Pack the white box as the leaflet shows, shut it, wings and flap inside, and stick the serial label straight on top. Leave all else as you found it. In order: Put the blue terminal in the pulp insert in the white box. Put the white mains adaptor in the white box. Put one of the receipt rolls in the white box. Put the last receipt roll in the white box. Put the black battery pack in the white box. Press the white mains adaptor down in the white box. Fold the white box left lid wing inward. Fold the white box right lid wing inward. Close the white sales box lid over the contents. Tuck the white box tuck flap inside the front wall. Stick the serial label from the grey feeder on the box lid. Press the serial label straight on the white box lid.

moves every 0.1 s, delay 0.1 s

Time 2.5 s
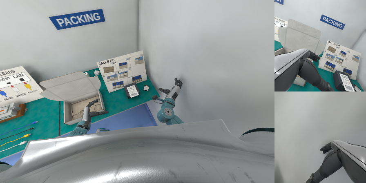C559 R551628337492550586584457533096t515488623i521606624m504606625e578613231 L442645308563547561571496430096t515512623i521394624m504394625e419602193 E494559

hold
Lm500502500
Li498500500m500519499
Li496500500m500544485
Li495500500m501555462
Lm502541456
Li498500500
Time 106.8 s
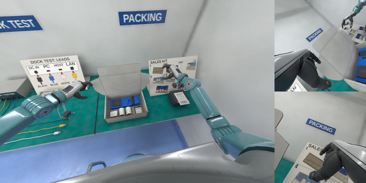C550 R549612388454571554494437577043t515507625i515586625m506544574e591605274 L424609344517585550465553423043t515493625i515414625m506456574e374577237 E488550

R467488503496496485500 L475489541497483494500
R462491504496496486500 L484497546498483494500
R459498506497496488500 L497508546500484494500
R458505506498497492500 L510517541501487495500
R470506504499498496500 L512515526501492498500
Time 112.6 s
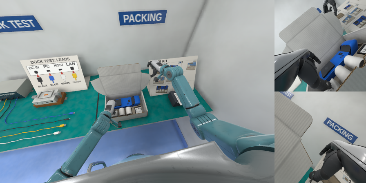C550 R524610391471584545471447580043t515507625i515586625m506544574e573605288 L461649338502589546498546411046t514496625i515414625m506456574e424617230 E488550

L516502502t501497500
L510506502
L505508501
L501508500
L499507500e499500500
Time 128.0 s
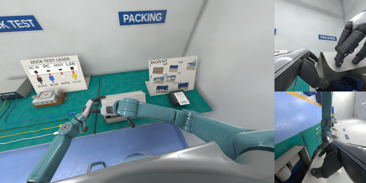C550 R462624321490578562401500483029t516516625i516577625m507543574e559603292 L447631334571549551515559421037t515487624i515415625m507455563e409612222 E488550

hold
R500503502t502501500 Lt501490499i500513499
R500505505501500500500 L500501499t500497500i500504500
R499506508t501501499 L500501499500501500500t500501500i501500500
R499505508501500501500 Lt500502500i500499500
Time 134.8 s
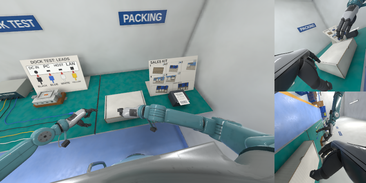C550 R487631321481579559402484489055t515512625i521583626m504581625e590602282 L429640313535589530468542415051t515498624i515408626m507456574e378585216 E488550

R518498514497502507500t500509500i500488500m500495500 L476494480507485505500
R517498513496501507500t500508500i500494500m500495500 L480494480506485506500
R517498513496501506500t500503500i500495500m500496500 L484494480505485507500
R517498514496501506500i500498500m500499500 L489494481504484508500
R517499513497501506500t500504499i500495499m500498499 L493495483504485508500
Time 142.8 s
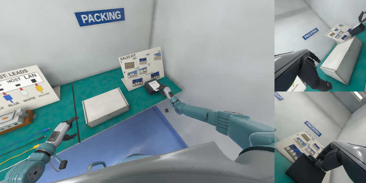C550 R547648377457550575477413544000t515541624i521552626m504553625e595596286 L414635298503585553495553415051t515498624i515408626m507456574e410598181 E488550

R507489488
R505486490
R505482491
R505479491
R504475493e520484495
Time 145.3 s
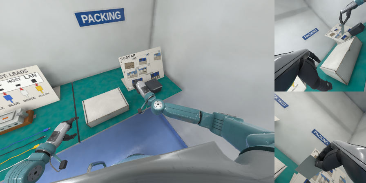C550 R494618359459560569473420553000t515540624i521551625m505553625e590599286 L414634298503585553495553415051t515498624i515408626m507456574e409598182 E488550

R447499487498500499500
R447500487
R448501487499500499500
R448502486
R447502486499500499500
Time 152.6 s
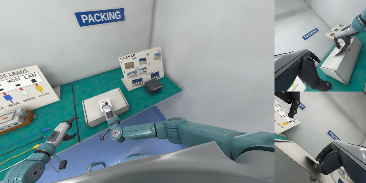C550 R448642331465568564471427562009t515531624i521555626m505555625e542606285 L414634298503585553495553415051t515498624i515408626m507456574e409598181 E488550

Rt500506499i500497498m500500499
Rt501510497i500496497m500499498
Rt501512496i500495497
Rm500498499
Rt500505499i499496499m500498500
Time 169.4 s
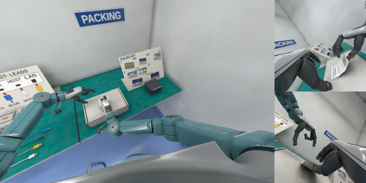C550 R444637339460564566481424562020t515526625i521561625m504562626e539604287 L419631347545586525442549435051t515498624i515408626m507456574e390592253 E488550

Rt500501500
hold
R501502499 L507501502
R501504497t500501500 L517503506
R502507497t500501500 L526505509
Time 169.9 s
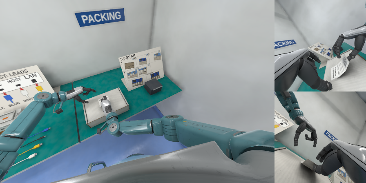C550 R445638338460564566481424562020t516527624i521561626m504562626e539605286 L423631348546585525442550435051t515498624i515408626m507456574e391593254 E488550

R502508497t500502500 L531506510e509505508
R501508497 L533507510e510505508
R501507498t499501500 L532508509
R500505499 L529508508
R500505499 L524508506
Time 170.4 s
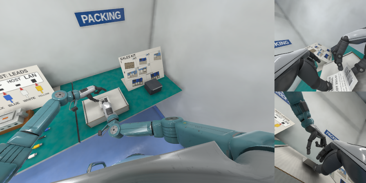C550 R445641337460563566481424562018t515528624i521561626m504562626e538605285 L438635353545586525442549435051t515498624i515408626m507456574e396595257 E488550

L518508504
L512507502
L507504501
hold
hold
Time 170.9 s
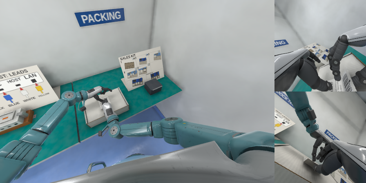C550 R445642337460563566481424562018t515528624i521561626m504562626e538605284 L445638355545586525442550435051t515498624i515408626m507456574e401597260 E488550

L500501500
L502505498
L503508497
L503508497
L502506498
L501504498
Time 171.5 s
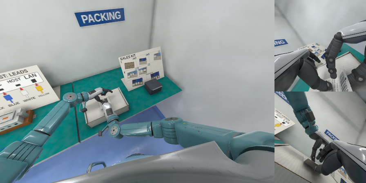C550 R445642337460564566481424562018t515528624i521561626m504562626e538605284 L446640354545586525442549435051t515498624i515408626m507456574e402598259 E488550

L500504499
Rt500500499 Lt500501501
Lt500502501
Rt501501499
Lt500503500
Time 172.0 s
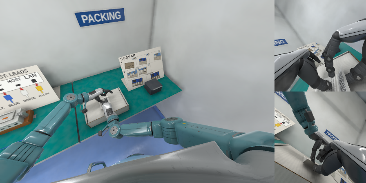C550 R445642337460563566481424562019t515527624i521561626m504562626e538605284 L446641353545586525442549435050t515497625i515408626m507456574e402598259 E488550

Rt501502500 Lt500504500
Lt500504499
R501500499 Lt500505499
R501501498
R502502496
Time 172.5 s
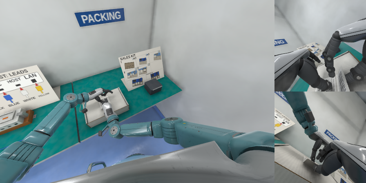C550 R445642337460563566481424562018t515528624i521561626m504562626e538605284 L446641353545586525442549435050t515497625i515408626m507456574e402598259 E488550

R503502494e503500501
R504500492t500502500 Lt499505499
R506498488 Lt499506499
R507497486
R505497489
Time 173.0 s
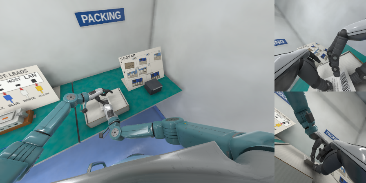C550 R447643334460563566481424562018t516528625i521561626m504562626e540606284 L446641353545586525442549435051t517498624i515408626m507456574e402598259 E488550

R502499498 Lt498505499
Rt499502500
Lt498505499
Rt500502500
Rt500501500 Lt498506500
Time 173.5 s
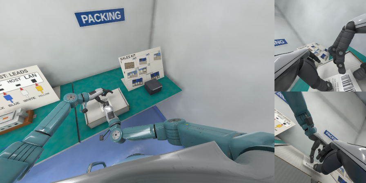C550 R448642331460563566481424562015t515531624i521561626m504562626e542607284 L446641353545586525442549435051t515498624i515408626m507456574e402598259 E488550

hold
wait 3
Lt498506499
R499501500
hold
hold
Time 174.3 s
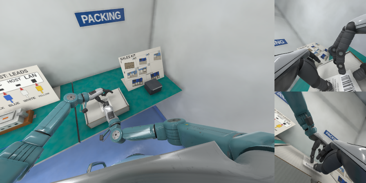C550 R448642331460563566481424562015t515532624i521561626m504562626e541607284 L446641354545586525442549435052t515498625i515408626m507456574e402598259 E488550

R499500501
Lt498506498
L499502499
R500500500 L499498499
L496492499t498506499
L490485498t499502500
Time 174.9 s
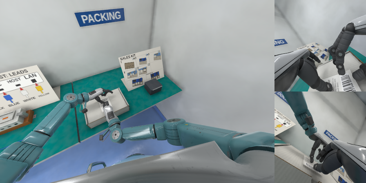C550 R448642331460564566481424562015t515532624i521561626m504562626e541607283 L446641353545586525442549435055t514502623i515408626m507456574e402598258 E488550

L480482496t501496501
L470483494
L463487493t502496501
L460490491500500500500e482489492
L462494490
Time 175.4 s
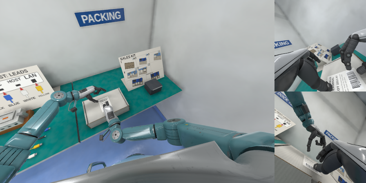C550 R448642331460564566481424562015t515532624i521561626m504562626e541607283 L434633351545586525442549435053t515500624i515408626m507456574e395595255 E488550

L466496491
L477498493
L490499497
hold
hold
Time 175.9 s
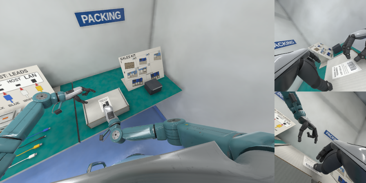C550 R448642331460564566481424562015t515532624i521561626m504562626e542607283 L419631347545586525442549435052t515499624i515408626m507456574e389591252 E488550

hold
hold
R494498511497495495500 L492498487501494501500
R488495522494491490500 L485495475502488503500
R485493526493488488500 L482494469503485503500
R486494524494488489500 L483494470503485503500
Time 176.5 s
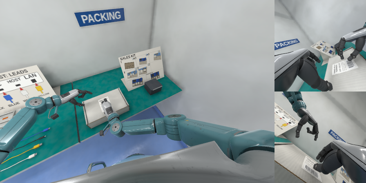C550 R445641337461571559468430564015t515532624i521561626m504562626e542605287 L415629340539586531449549430052t515499624i515408626m507456574e385591243 E488550

R488497522495491491500 L483494471503485503500
R490501519496494494500 L483494471503485503500e482477457
R491505515 L482495470503486502500e483471461
R493508511 L482494470503486502500e484466467
R496509506 L483494471503485503500
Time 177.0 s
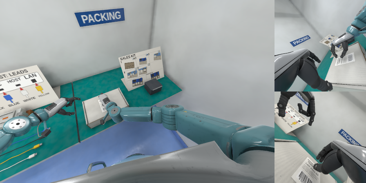C550 R439642347463579549453439563015t515532624i521561626m504562626e538597295 L405626325524586545467551420052t515499624i515408626m507456574e375581218 E488550

R500509501 L485494474503486503500
R505506493 L491496484502492502500
R508502486e512504500
R510501482e515505501
R510501482
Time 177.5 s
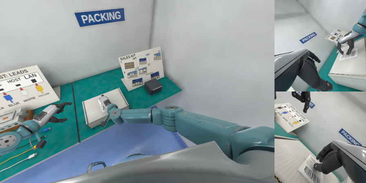C550 R441645344463579549453438563014t515532624i521561626m504562626e538598294 L399624316513585551478553418052t515499624i515408626m507456574e368563211 E488550

R510501482
R509501483
R506501489
hold
hold
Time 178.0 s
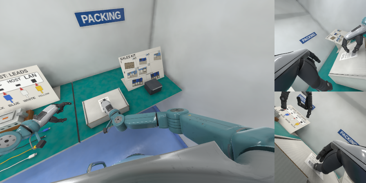C550 R445645336463579549453438563014t515533624i521561626m504562626e545601293 L399624316513585551478553418052t515499624i515408626m507456574e368563211 E488550

hold
R501490499t500492501i500506500m500505500
R505480498t500484500i500511500m500511500
R517477497t500483500i500516500m500515500
R530478496t500483500i500517500m500517500
R539478496t500489500i500513500m500512500
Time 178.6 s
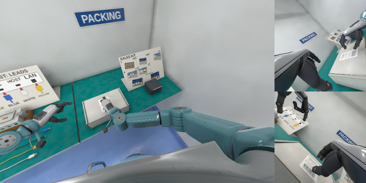C550 R448638335463579549453439563037t515520625i521572626m504572626e550601295 L399624316514585551478553418052t515499624i515408626m507456574e368563211 E488550

R542478495
R543477495e544489507
R543477495m500501500e544486506
R544478496
R541479496
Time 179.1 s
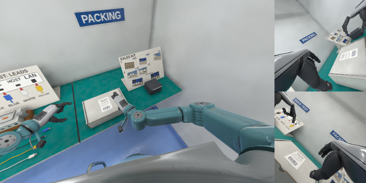C550 R470626332463579549453438563060t515509625i521584626m504584626e573596298 L399624316514585551478553418052t515499624i515408626m507456574e368563211 E488550

R525487497
R509496499
hold
hold
hold
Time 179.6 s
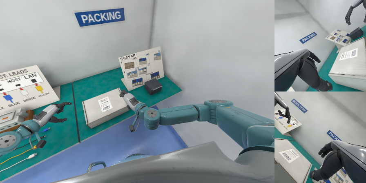C550 R482620331463579549453439563060t515509625i521584626m504584626e585592298 L399624316514585551478553418052t515499624i515408626m507456574e368563211 E488550

hold
hold
hold
hold
hold
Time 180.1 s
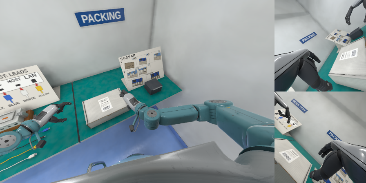C550 R482620331463579549453438563060t515509625i521584626m504584626e585592298 L399624316513585551478553418052t515499624i515408626m507456574e368563211 E488550

hold
hold
hold
hold
hold
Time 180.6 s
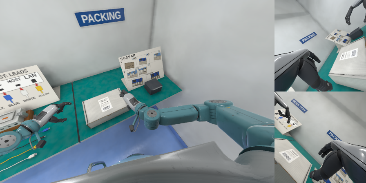C550 R482620331463579549453438563060t515509625i521584626m504584626e585592298 L399624316513585551478553418052t515499624i515408626m507456574e368563211 E488550

done
